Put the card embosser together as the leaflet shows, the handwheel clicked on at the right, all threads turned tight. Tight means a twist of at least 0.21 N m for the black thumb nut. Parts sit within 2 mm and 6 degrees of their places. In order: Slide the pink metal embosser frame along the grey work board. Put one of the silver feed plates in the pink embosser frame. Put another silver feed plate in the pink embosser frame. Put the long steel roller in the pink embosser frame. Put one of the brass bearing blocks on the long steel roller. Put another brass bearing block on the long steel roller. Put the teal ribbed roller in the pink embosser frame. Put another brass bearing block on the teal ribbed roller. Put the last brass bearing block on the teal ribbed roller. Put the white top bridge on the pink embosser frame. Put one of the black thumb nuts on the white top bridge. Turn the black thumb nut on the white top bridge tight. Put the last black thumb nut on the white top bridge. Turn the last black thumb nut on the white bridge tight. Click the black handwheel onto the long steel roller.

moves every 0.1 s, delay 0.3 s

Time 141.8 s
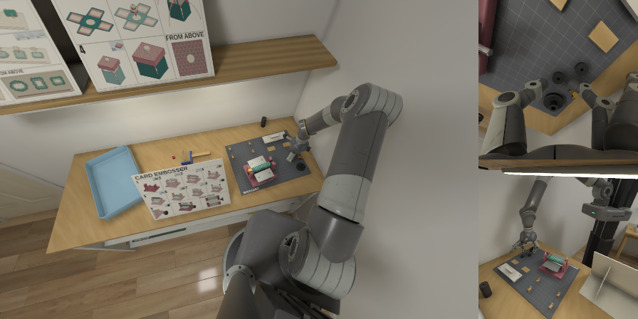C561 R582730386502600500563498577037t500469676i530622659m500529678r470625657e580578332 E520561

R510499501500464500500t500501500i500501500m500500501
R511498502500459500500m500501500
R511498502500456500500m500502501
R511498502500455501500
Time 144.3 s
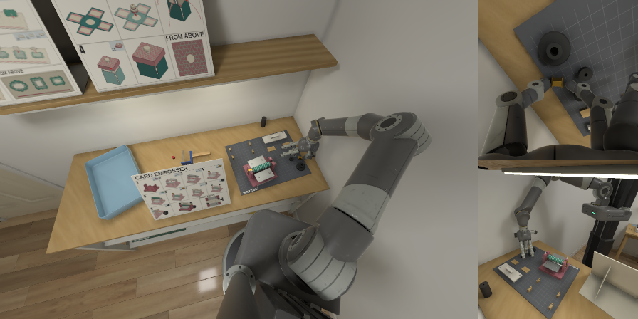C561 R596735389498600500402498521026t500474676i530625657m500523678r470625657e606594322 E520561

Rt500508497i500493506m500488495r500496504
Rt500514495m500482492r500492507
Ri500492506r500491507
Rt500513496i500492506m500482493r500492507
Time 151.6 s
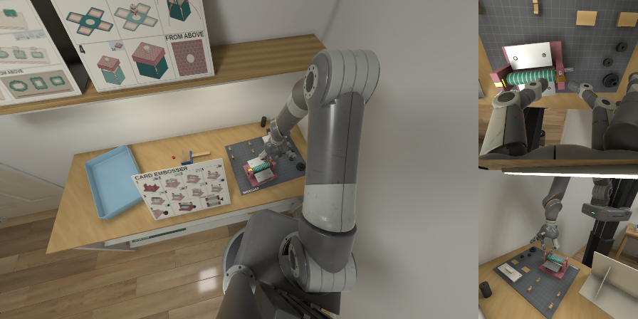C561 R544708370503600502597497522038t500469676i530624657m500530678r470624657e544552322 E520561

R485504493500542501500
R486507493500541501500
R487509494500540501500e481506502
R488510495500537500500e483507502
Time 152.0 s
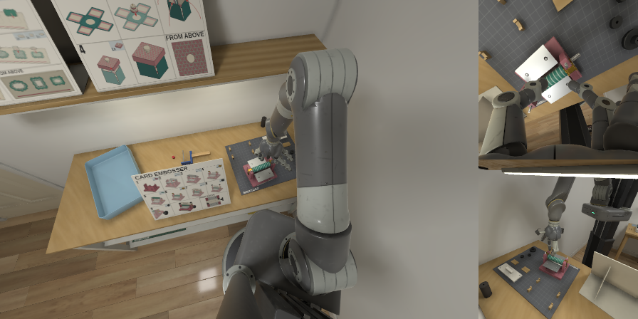C561 R537708367502600500593499462038t500468676i530624657m500530678r470624657e535551321 E520561

R490510495500530500500e485507502
R493509496501522500500
R496507498501513500500
R499505499500505500500
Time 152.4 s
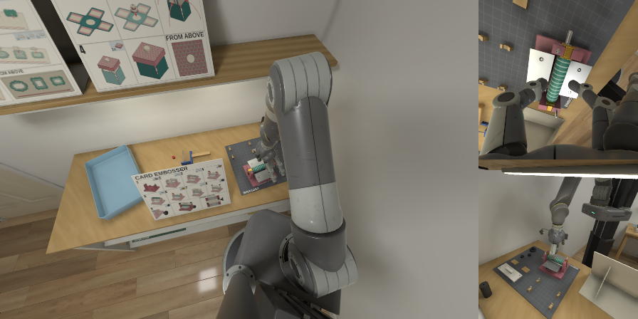C561 R531712365500600499556499417038t500468676i530624657m500530678r470624657e526554321 E520561

R500503500500501501500
hold
R500500500500500500500
hold
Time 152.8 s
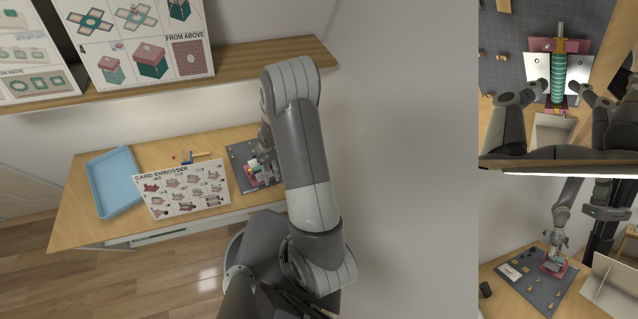C561 R530715364500600500540500408038t500468676i530624657m500530678r470624657e522556322 E520561

hold
hold
R500505500
R500510499t500504500m500496500
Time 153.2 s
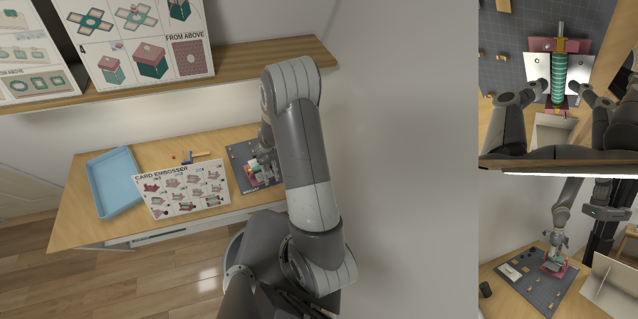C561 R530715364500600500540500408038t500468676i530624657m500530678r470624657e523557323 E520561

R500512499t500507500m500493500
R501511500t500503499i500499501m500494498r500499501
R501506500t500502500i500501500m500498500r500501500
R500502500t500504500
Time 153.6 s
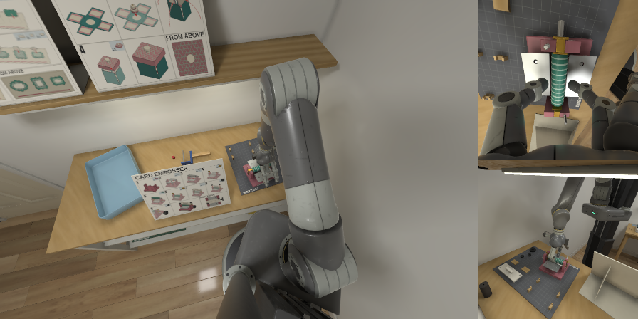C561 R530718364500600500540500408035t500470676i530624657m500528678r470624657e523558324 E520561

Rm500502501
hold
Rt500503499i500499500m500493498r500499501
Rt500507497i500497503m500485495r500496503
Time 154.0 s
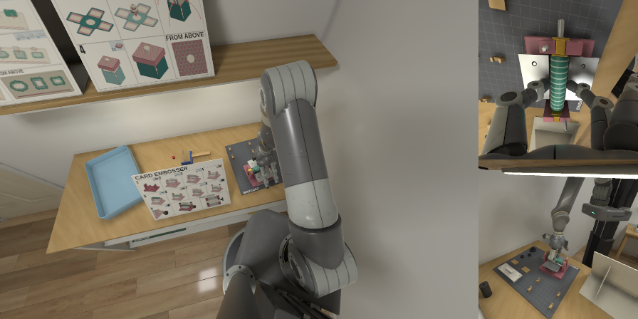C561 R530720364500600500540500408028t500474676i530625657m500525678r470625657e523560326 E520561

Rt500512495i500493506m500479492r500492507
Ri500492506m500481493r500492507
Rt500512496i500491506m500481494r500492506
Ri500493505r500492506
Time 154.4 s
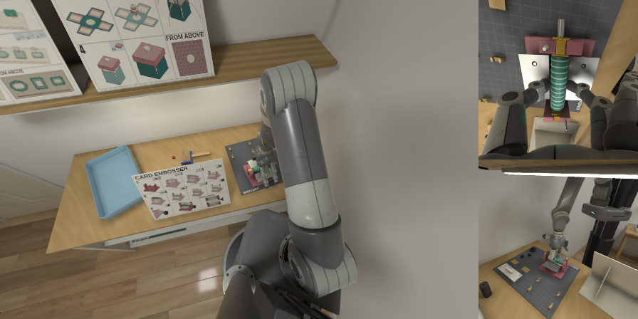C561 R530721364500600500540500408024t500475675i530619662m500523677r470620661e523561326 E520561

R499500499i500492505r500492505
Ri500492505m500481493r500492505
R498500499
Ri500494503r500494504
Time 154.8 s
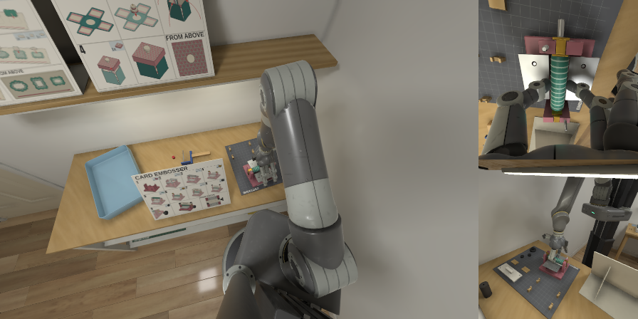C561 R530721364500600500540500408024t500476675i530610669m500523678r470611668e523561326 E520561

Ri500495503r500494503
hold
Ri500496502r500498501
Ri500498501r500497501
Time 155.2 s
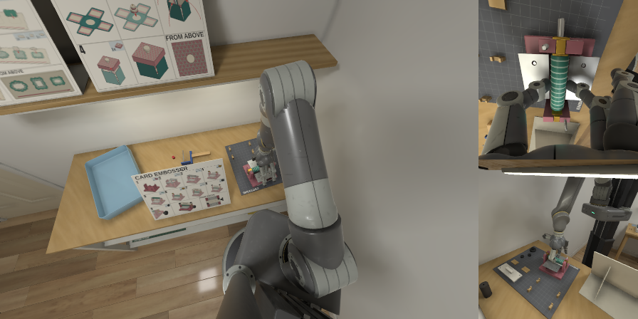C561 R530721364500600500540500408024t500476675i530601674m500523678r470603673e523561326 E520561

hold
Rt500509497m500485495r500498501
Rt500503499m500495499r500502499
Rt500499500m500501500r500503499
Rt500498500m500502500
Rt500497500m500503500
R500500499501500499500t500496500m500504500
Rt500494500i500513492m500505500r500511493
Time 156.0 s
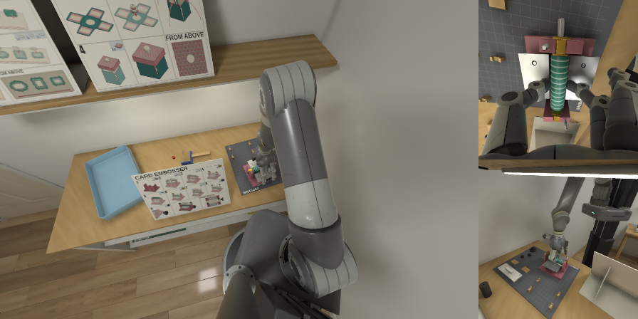C561 R530721364500600500540500408026t500475675i530598675m500524678r470599674e523560326 E520561

R501500500500500500500i500519488r500515490
R501499501i500520487r500519487
R500494500i500514489r500514489
R500487500i500508493r500509493
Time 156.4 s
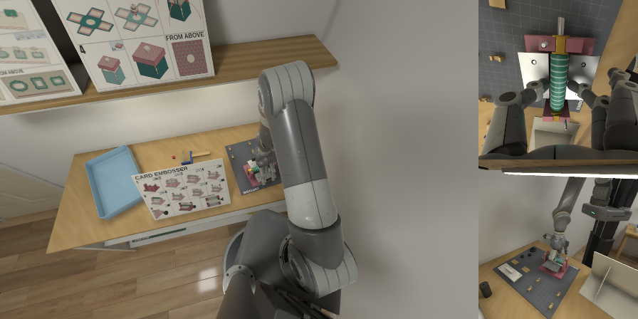C561 R529721364501600501540500408036t500470675i530604672m500529678r470605671e522560325 E520561

R500480500t500499501i500505495r500505496
R500476500i500504497
R500478500r500501499
R500484500
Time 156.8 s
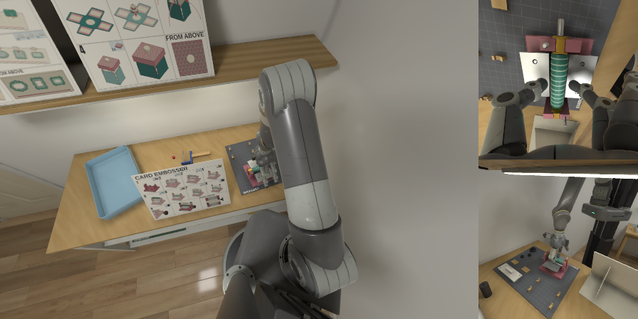C561 R530718364501600500540500408039t500468675i530621660m500530678r470621660e522558324 E520561

R500492500
Rr500502498
hold
hold
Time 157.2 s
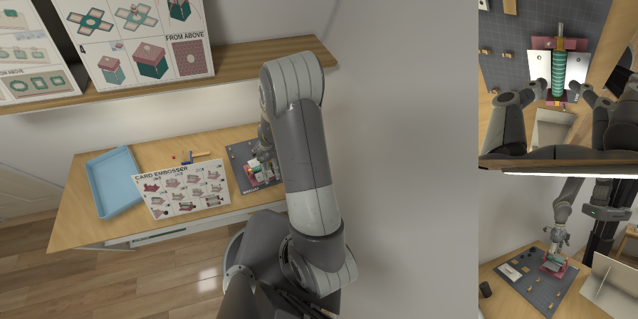C561 R530708364500600500540500408040t500467676i530625657m500531678r470623659e521552318 E520561

R502497510t500506500m500495500r500502498
R504494521
R506492533499501501500t500506500m500495500
R508491541499502501500t500503499m500497499r500502498
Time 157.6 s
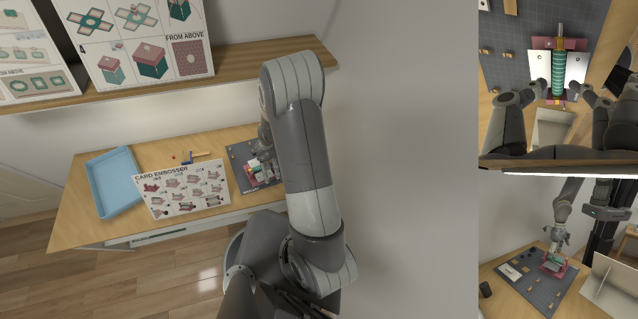C561 R530708365501600500540500408039t500468676i530625657m500530678r470623659e521552318 E520561

R510490547500502500500t500507498i500497502m500490497r500500499
R511489550t500501500i500500499m500499500r500504496e506517516
R513494549500502500500i500501499e509521519
R516501547r500503497e510527521
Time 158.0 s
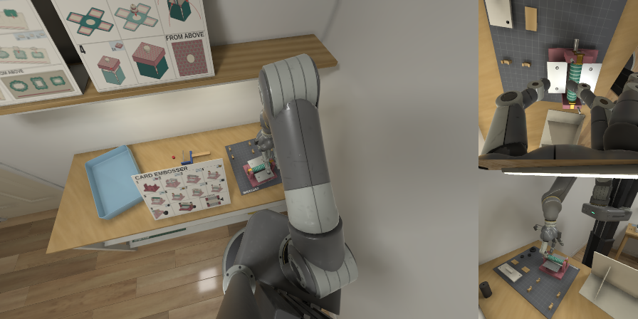C561 R532704380500600499539499408028t500473676i530625657m500525678r470622660e521555321 E520561

R519510543500502500500r500503497e513532523
R522518540t500499500r500503497
R526525537501502500500r500503497
R528528536
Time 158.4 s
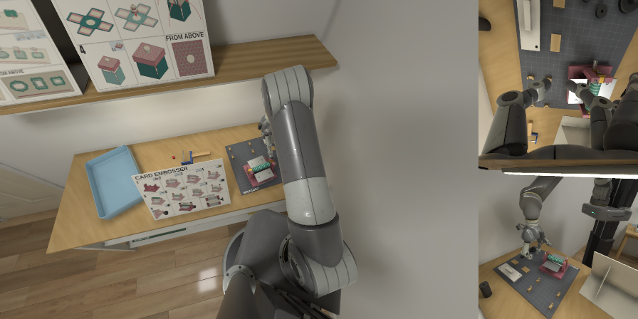C561 R540704403500600498536498407026t500474676i530625657m500524678r470619662e526569332 E520561

R528529535501502500500r500503497
R526528533501502500500r500503497
R521525527r500503497
R516520520501501501500
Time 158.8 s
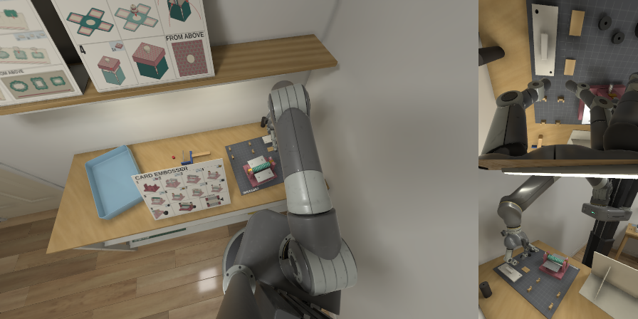C561 R552716419501600497533497406027t500473676i530625657m500524678r470618663e534590342 E520561

R510514511r500505496
R505509505r500506495
hold
R500501501r500505496
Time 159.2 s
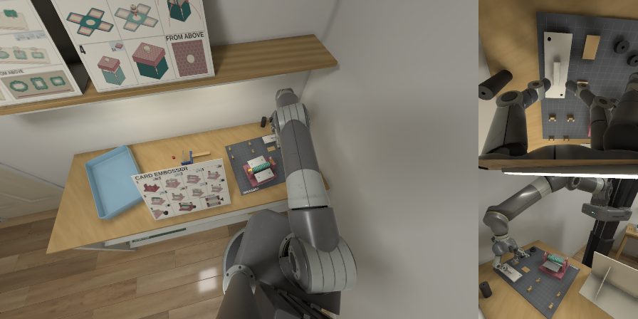C561 R559725428500600497532497405027t500473676i530625657m500524678r470616665e542608346 E520561

Rr500505496
Rr500505496
Rr500503497
hold
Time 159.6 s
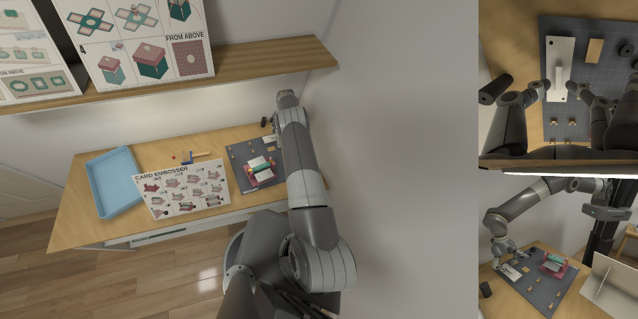C561 R559726429500600498532498405027t500473676i530625657m500524678r470620661e542609346 E520561

R500501500t500501500
R501505499501500499500t500505499i500498502m500494499r500499501
R501509499t500501500i500499500m500499500r500501499
R500511499500501499500t500506498i500498502m500491497r500498502
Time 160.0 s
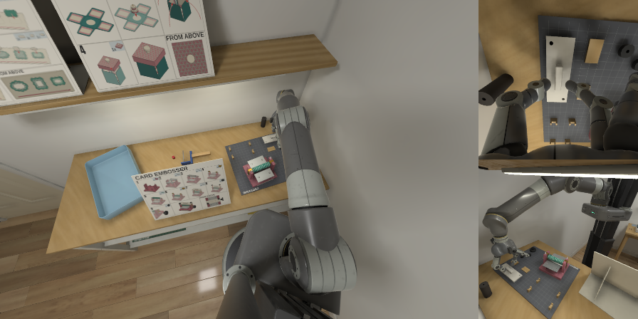C561 R559726429500600498532498405027t500473676i530625657m500524678r470624658e542609346 E520561

R501512500t500503501i500500499m500498501r500501499
R500508500t500504500m500497501
R500504500t500503501m500499502
Rt500504500m500496500
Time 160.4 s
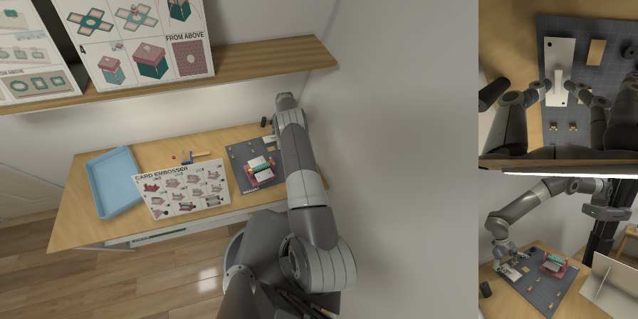C561 R559730429501600498531498405017t500478675i530621660m500518676r470623658e542612346 E520561

Rt500505500m500495500
Rt500505498i500505496m500492497r500499501
Rt500516493i500502498m500474488r500494505
Rt500526486i500498502m500460476r500493506
Rt500527486i500493505m500460475r500492506
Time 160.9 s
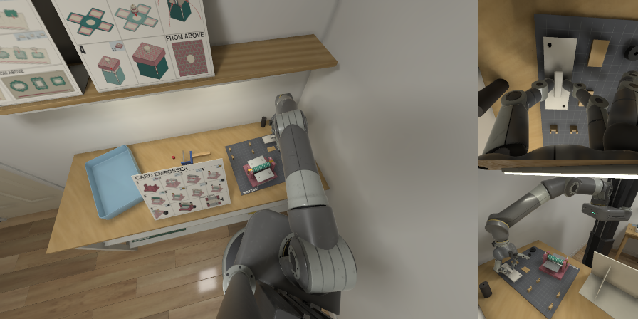C561 R559731429501600498531498405013t500481676i530619662m500517678r470625657e542613346 E520561

Rt500527486i500493506m500459475r500492506
Rt500528485i500493505m500457473r500492506
Rt500529485i500492505m500456473r500492505
R500498500i500492505r500492505
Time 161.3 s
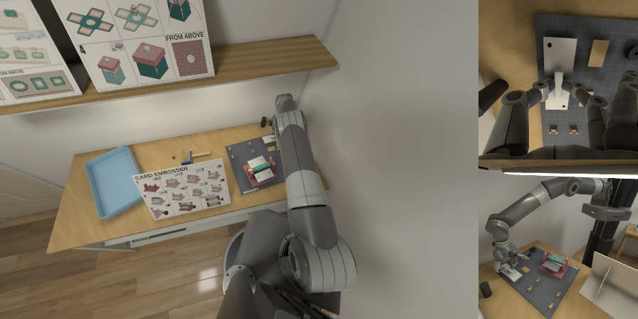C561 R559732429501600498531498405009t500483675i530617664m500515677r470618662e542613346 E520561

Ri500493504r500492505
Ri500493504r500492505
Rr500492505
Ri500495502r500493504
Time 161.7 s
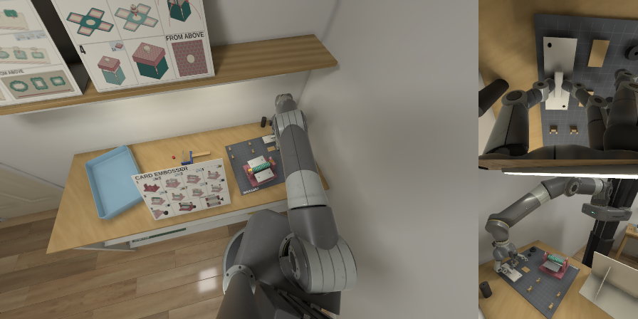C561 R559731429501600498531498405009t500483675i530606671m500515677r470607670e542613346 E520561

R500497499
R500493498i500497501r500498501
R499486493i500496502r500499500
R497478484500499500500
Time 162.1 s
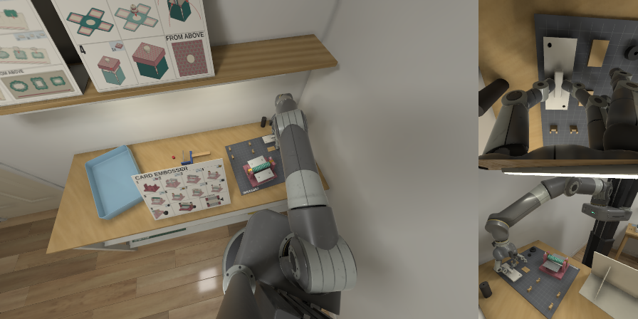C561 R559731429501600498531498405009t500483675i530599675m500515677r470598675e542612346 E520561

R495470476
R494466467500498500500r500498501
R493464461
R492463459499498500500
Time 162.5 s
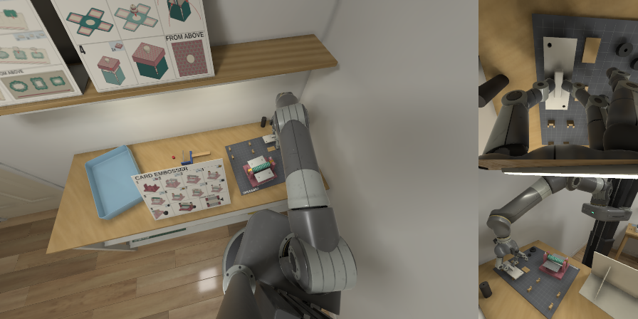C561 R559726425501600499531499405009t500483675i530596676m500515677r470597676e540603345 E520561

R492464458
R491466458498498500500
R488471458
R483478458498498500500e491464473
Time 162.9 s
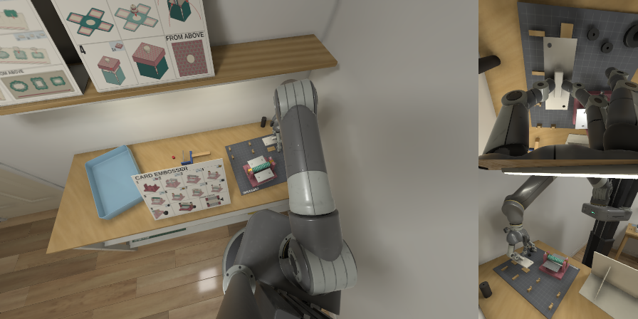C561 R556710410501600500534500406009t500483675i530595677m500515677r470595676e534577337 E520561

R476486457e489470475
R471494457499498499500e485476477
R469500457499498499500
R469503459499498500500
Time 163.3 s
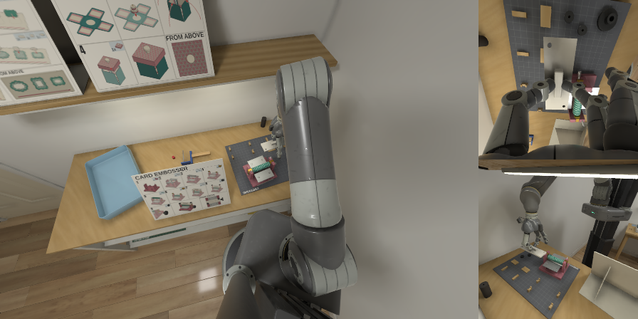C561 R549697389501600500537499407009t500483675i530595677m500515677r470595677e529554322 E520561

R473505465
R480508474499499500500
R487511483
R493511492
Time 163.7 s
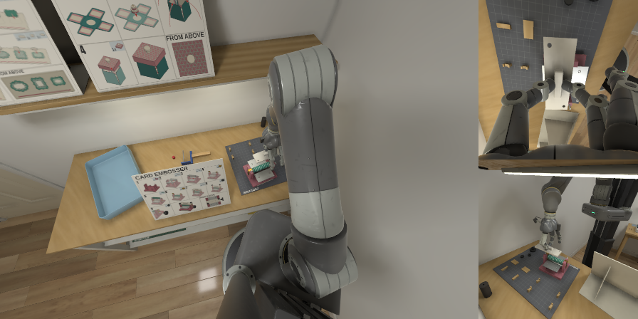C561 R537697372501600499539499408009t500483675i530595677m500515677r470595677e524548315 E520561

R498508497
R500504500
hold
hold
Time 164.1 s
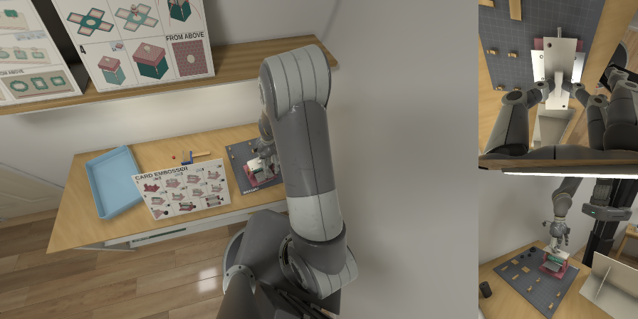C561 R530701364501600499540498408009t500483675i530595677m500515677r470595677e520548314 E520561

R501500500
hold
hold
hold
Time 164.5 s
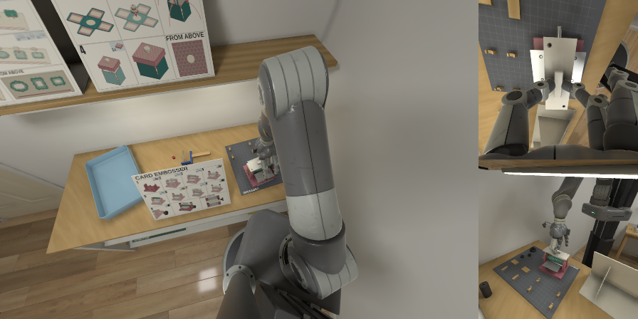C561 R530702364501600499540498408009t500483675i530595677m500515677r470595677e520549315 E520561

hold
R500501500
R499503499499499500500
R499505499
R500505500
R500504501
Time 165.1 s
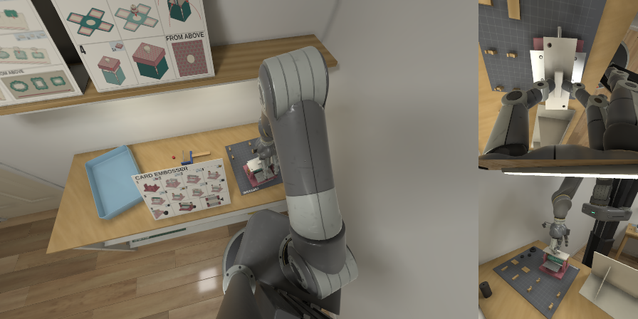C561 R530703364501600499540498408009t500483675i530595677m500515677r470595677e520549315 E520561

R500504500
R500505500
R500505500
R500505500
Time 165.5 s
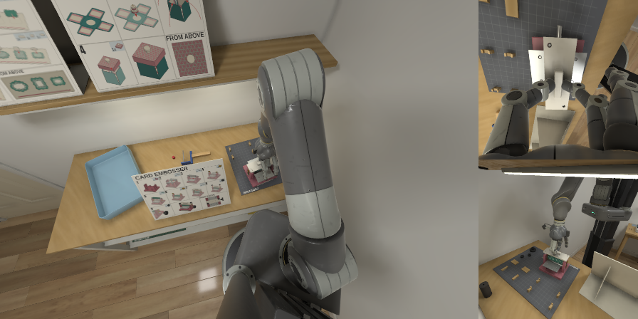C561 R530705364501600498541497409009t500483675i530595677m500515677r470595677e520551316 E520561

R501504500
R501504500
R500503500
R500502500
